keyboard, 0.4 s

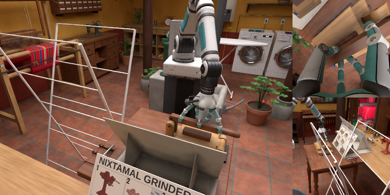R 253 512 752, -6 100 -7, 44 9 89, 27, tips 0 -22 147, 89 -29 145, 13 16 146, -13 16 146, -89 -29 145. Base. Camera 649, 0 45 89, 100 0 0

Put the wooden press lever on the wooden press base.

> f15 x15
